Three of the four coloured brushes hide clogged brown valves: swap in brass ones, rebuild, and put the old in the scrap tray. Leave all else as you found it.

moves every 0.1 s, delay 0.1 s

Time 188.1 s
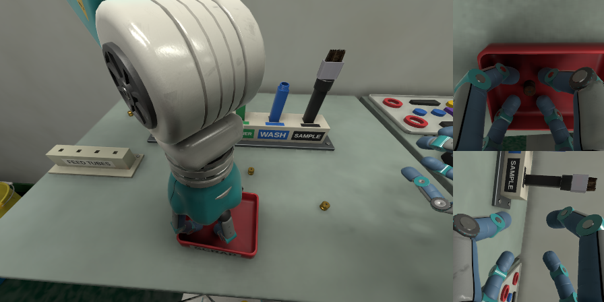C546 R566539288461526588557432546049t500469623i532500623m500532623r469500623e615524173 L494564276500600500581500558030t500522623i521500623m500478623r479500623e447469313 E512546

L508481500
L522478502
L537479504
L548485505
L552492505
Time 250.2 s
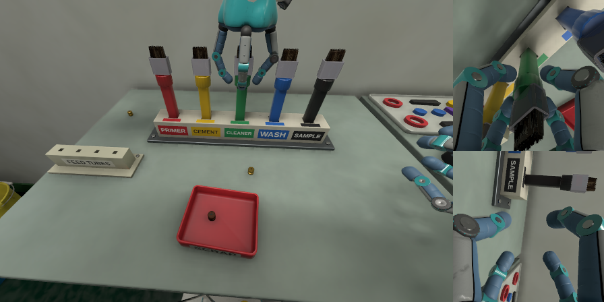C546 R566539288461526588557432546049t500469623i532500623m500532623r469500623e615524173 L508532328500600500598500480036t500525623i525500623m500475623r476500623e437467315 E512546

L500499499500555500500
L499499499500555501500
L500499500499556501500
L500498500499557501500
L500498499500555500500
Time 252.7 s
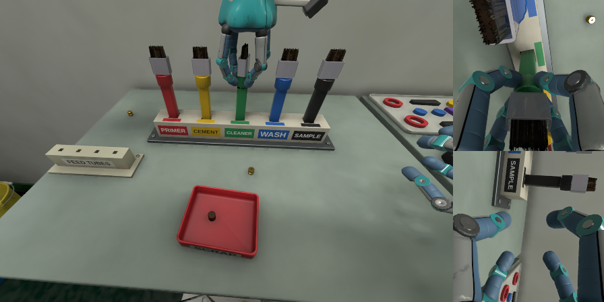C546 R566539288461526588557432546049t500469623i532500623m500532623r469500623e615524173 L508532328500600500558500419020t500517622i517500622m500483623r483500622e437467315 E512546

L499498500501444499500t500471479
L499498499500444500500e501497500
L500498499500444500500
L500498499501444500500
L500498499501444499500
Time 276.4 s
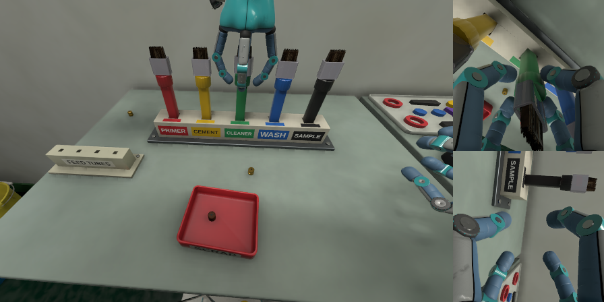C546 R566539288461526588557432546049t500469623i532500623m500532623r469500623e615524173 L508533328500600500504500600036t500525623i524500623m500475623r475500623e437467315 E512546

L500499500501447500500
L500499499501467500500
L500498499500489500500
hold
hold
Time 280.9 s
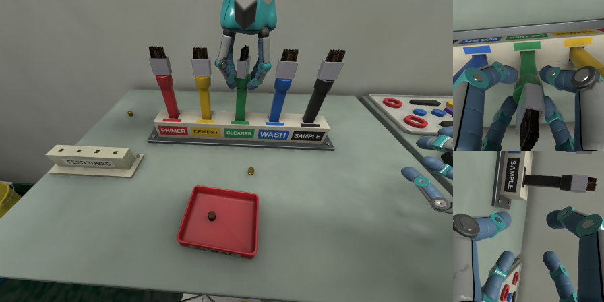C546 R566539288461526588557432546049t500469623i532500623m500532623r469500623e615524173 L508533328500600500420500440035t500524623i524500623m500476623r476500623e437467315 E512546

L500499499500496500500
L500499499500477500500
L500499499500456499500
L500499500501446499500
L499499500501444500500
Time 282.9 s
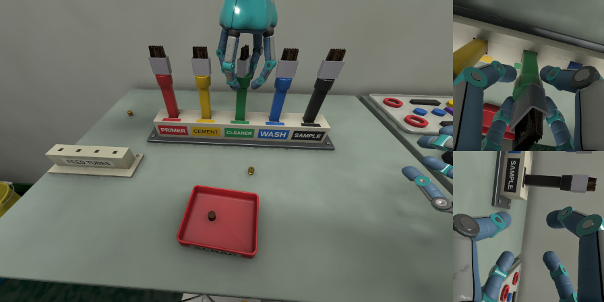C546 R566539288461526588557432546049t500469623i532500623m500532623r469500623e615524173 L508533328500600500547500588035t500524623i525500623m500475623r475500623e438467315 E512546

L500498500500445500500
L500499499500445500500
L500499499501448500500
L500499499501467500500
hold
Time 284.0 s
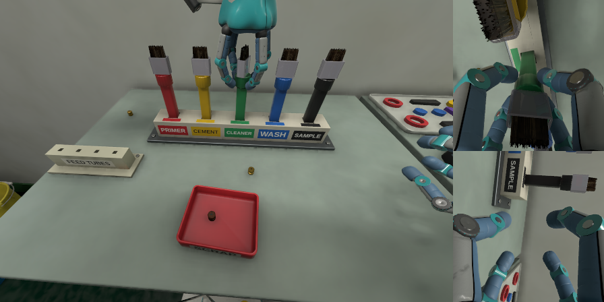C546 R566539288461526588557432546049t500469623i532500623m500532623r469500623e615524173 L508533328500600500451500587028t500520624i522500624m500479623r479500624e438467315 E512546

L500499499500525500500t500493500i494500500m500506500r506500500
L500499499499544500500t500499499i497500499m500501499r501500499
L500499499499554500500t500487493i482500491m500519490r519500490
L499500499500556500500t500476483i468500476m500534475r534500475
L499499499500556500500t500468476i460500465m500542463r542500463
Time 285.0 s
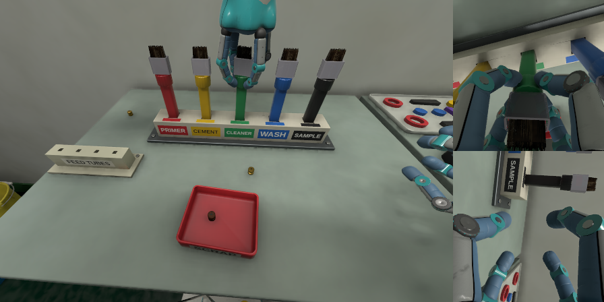C546 R566539288461526588557432546049t500469623i532500623m500532623r469500623e615524173 L508533328500600500594500535020t500516623i517500622m500483623r483500623e438467314 E512546

L499498500499555500500
L500498500499556501500
L500499499500555500500
L500499499500556500500
L499499499500556501500
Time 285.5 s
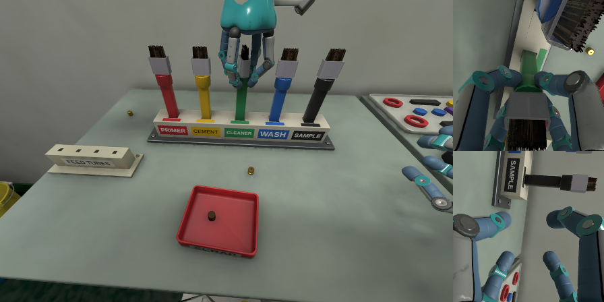C546 R566539288461526588557432546049t500469623i532500623m500532623r469500623e615524173 L508533328500600500578500438020t500516623i517500622m500483623r483500623e437467315 E512546

L500499500500556501500
L500499500499556500500
L500498499499556500500
L500498499500556501500
L500499499500556501500
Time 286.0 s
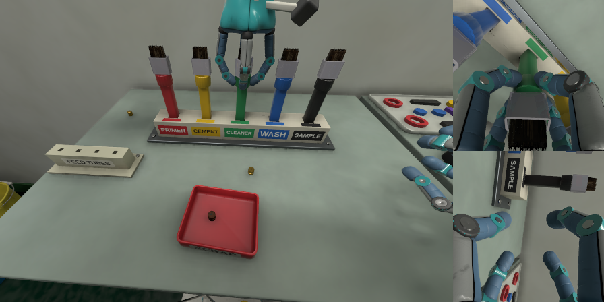C546 R566539288461526588557432546049t500469623i532500623m500532623r469500623e615524173 L508533328500600500485500401020t500516623i517500622m500483623r483500623e437467315 E512546

L500499499499555501500
L500499500499552500500
L500499499500537500500
L500498499500519500500
L500498499500507500500
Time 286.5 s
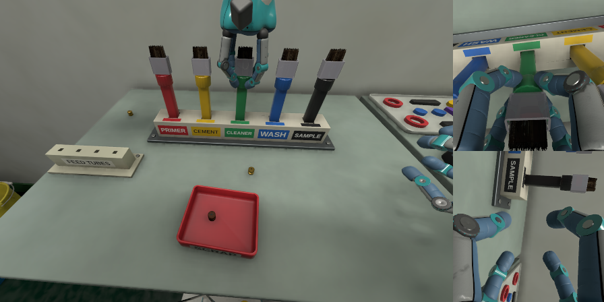C546 R566539288461526588557432546049t500469623i532500623m500532623r469500623e615524173 L508533328500600500417500445021t500517623i517500622m500482623r483500623e437467315 E512546

L500498499500503500500i462500468
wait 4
L501498499
hold
hold
Lt500483491i478500487m500524486r524500486
Lt500501500i499500500m500501500r501500500
Lt500501500i501500500m500499500r499500500
Lt500502500i502500500m500498500r498500500
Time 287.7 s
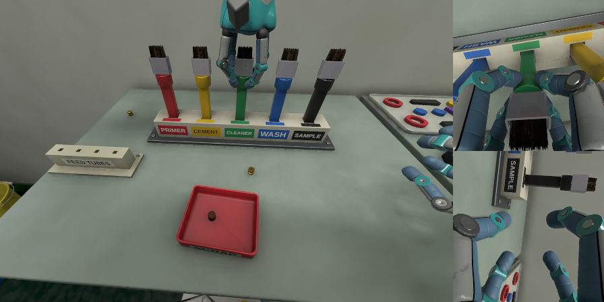C546 R566539288461526588557432546049t500469623i532500623m500532623r469500623e615524173 L508533328500600500416500447022t500518623i518500622m500482623r482500623e437467315 E512546

Lt500502499i503500499m500497499r498500499
Lt500507499i508500500m500493499r493500499
Lt500508499m500493499r492500499
Lt500506500m500495500r494500500
hold
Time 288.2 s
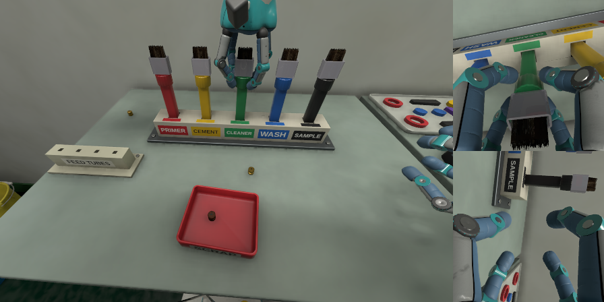C546 R566539288461526588557432546049t500469623i532500623m500532623r469500623e615524173 L508533328500600500414500448036t500525623i524500622m500475622r476500623e438467315 E512546

Lm500499501
L499492499
L499481499500499500500
L499470499500498500500
L496465499500496500500
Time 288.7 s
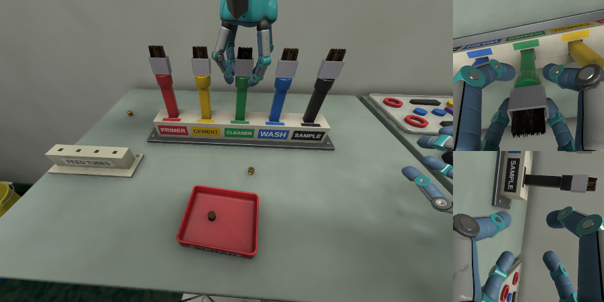C546 R566539288461526588557432546049t500469623i532500623m500532623r469500623e615524173 L508529328500600500415500448041t500528623i527500623m500473623r473500623e437465315 E512546

L489464500500495500500
L480470501500495500500
L473480501500494500500
L467495501500494500500
L469511501500495500500
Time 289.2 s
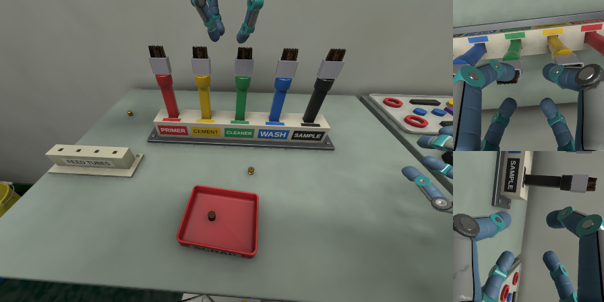C546 R566539288461526588557432546049t500469623i532500623m500532623r469500623e615524173 L500514328500600501420500440041t500528623i527500623m500473623r473500623e429457314 E512546

L477524501500495500500
L486531501500495500500
L494532500499495500500
L498527500500496500500e502511501
Re501498500 L499520500e503508500
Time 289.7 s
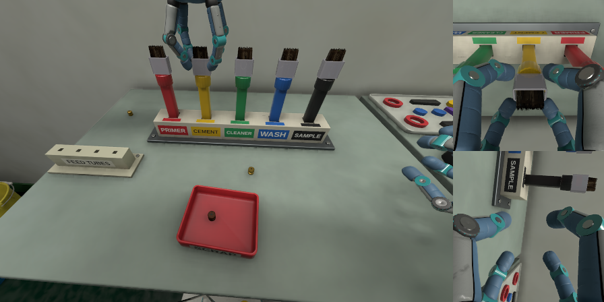C546 R566539288461526588557432546049t500469623i532500623m500532623r469500623e615524173 L489526329500600500426500433041t500528623i527500623m500473623r473500623e419463314 E512546

L500511499
L500504499500500500500
hold
hold
Lt500497501i497500501m500505500r503500501
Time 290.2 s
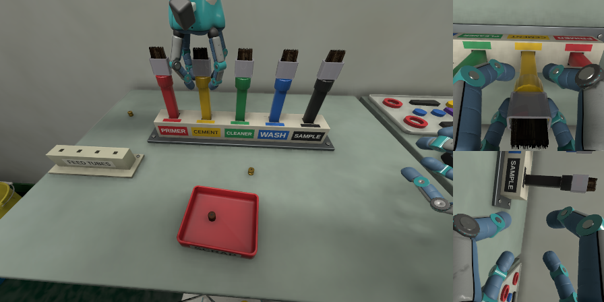C546 R566539288461526588557432546049t500469623i532500623m500532623r469500623e615524173 L489533329500600500427500432041t500528623i527500623m500473623r473500623e419466314 E512546

Lt500496501i496500501r504500501
L500499500t500496500i496500500m500506500r505500500
Lt500494500i494500500m500506500r506500500
Lt500494500i494500500m500506500r506500500
Lt500495500m500506500r506500500
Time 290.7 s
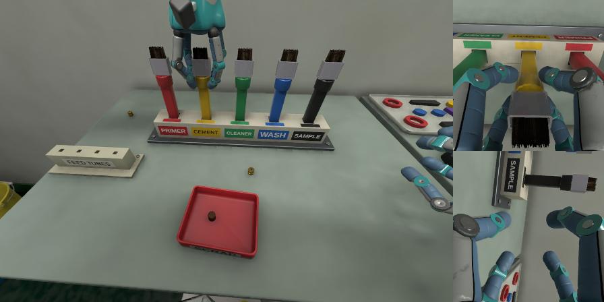C546 R566539288461526588557432546049t500469623i532500623m500532623r469500623e615524173 L489533329500600500427500432029t500522623i522500623m500479623r478500624e419466314 E512546

Lt500494500i494500500m500506500r506500500
Lt500498499i498500499m500503499r503500499
Lt500486493i481500490m500519489r520500489
Lt500475484i466500476m500534475r534500475
Lt500469477i459500464m500541463r541500463
Lm500540464r540500465
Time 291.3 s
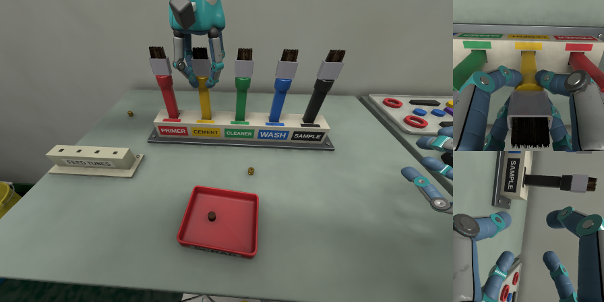C546 R566539288461526588557432546049t500469623i532500623m500532623r469500623e615524173 L489533329500600500427500432021t500518623i517500623m500483623r483500623e419466314 E512546

hold
Li461500466m500540465
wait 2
L500498499500496500500
L500498499500477500500
L500498500500456500500
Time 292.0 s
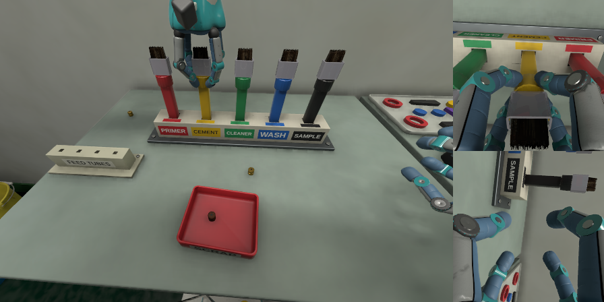C546 R566539288461526588557432546049t500469623i532500623m500532623r469500623e615524173 L489533329500600500432500427020t500517622i517500622m500483623r483500623e419466314 E512546

L500498500501446500500
L500498499501445500500
L500499499501444499500
L499499499501444499500
L499498499501444500500
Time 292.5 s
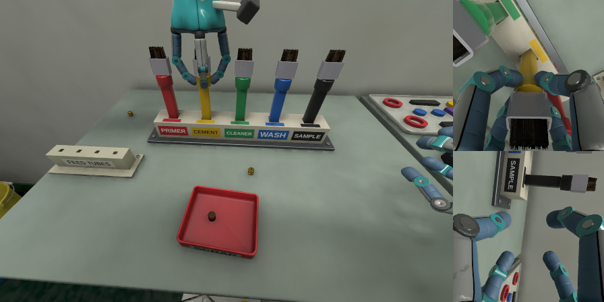C546 R566539288461526588557432546049t500469623i532500623m500532623r469500623e615524173 L489533329500600500525500403020t500517622i517500622m500483623r483500622e419467314 E512546

L500498499500445500500
L500498500500444499500e500499500
L500498500501444499500
L500498499501444500500
L500499499501444500500
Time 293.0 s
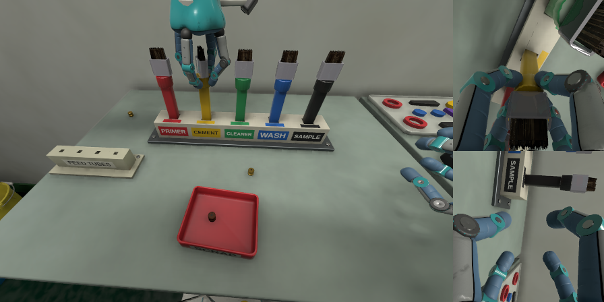C546 R566539288461526588557432546049t500469623i532500623m500532623r469500623e615524173 L489533329500600500596500472020t500517622i517500622m500483623r483500622e419467314 E512546

L500499499501444500500
L500498499500444500500
L500498499500445499500
L500498500501445499500e499497500
L499498500501444500500
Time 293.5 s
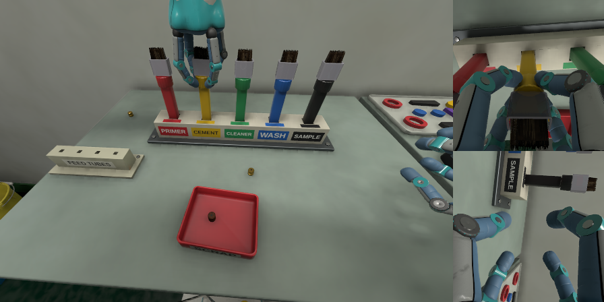C546 R566539288461526588557432546049t500469623i532500623m500532623r469500623e615524173 L489533329501600500573500569020t500517622i517500622m500483623r483500623e419468314 E512546

L500498499501444500500
L500498499501444500500
L500499499500444500500
L500499499500444500500
L500498499501444500500
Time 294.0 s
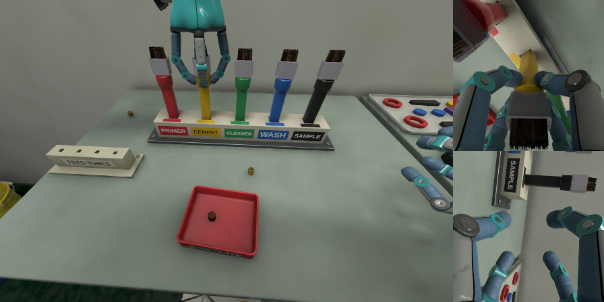C546 R566539288461526588557432546049t500469623i532500623m500532623r469500623e615524173 L489533329500600500477500597020t500517622i517500622m500483623r483500622e419467314 E512546

L500499500501445500500
L500499500501448499500
L499499499500467500500
hold
hold
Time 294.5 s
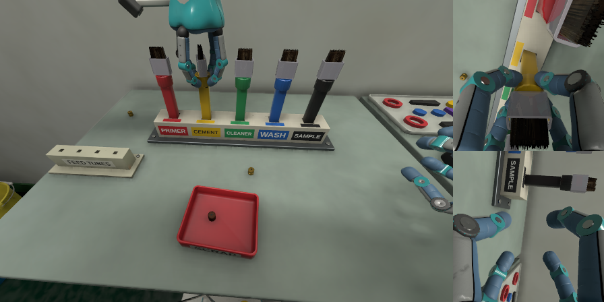C546 R566539288461526588557432546049t500469623i532500623m500532623r469500623e615524174 L489533329500600500413500550020t500517622i517500622m500483623r483500622e419468314 E512546

hold
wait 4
L499499500t500484491i476500486m500524485r524500486
Lt500501500i499500500m500501500r501500500
Lt500501500i501500500m500499500r499500500
Lt500502500i502500500m500498500r498500500
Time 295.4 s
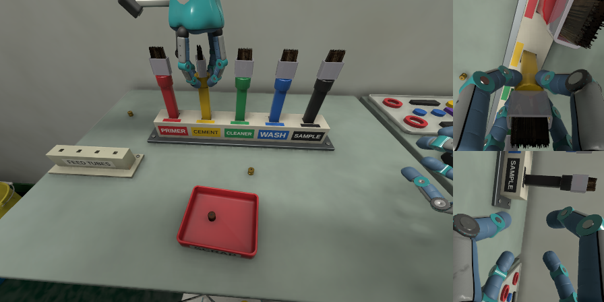C546 R566539288461526588557432546049t500469623i532500623m500532623r469500623e615524174 L489533329500600500414500550023t500519623i518500623m500482623r481500623e419468314 E512546

Lt500503499i503500499m500497499r497500499
Lt500505500i505500500m500494500r495500500
Li505500500m500494500r495500500
Lm500496500r497500500
L500498499500512500500
L500498499500534500500
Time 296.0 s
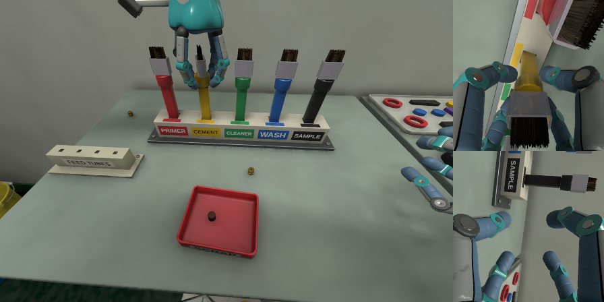C546 R566539288461526588557432546049t500469623i532500623m500532623r469500623e615524174 L489533329500600500414500550035t500524623i524500623m500476623r476500623e419468314 E512546

L500499500500550500500
L500499500500555500500
L500499499499556500500
L500499499499556500500
L500499499500555500500
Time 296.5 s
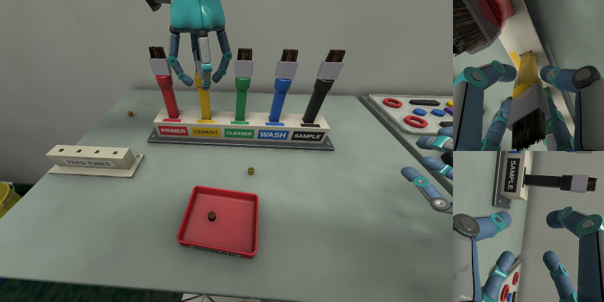C546 R566539288461526588557432546049t500469623i532500623m500532623r469500623e615524173 L489533329500600500481500598036t500525623i525500623m500475623r476500623e419468314 E512546

L500498500500555500500
L500498500500556501500
L500499499499556501500
L500499499499556500500e500497500
L500499499499556500500
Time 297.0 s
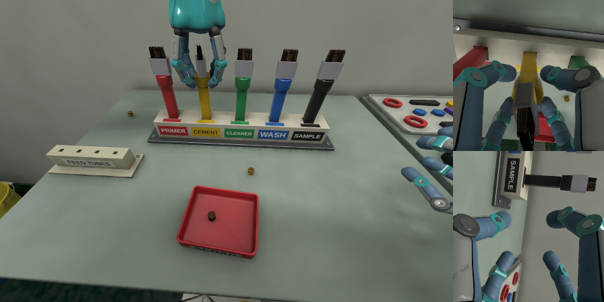C546 R566539288461526588557432546049t500469623i532500623m500532623r469500623e615524173 L489533329500600500575500566036t500525623i525500623m500475623r476500623e419468314 E512546

L500499499500556500500
L500499499500555500500
L499498500499555500500
L499498500499556501500
L500499500500556500500
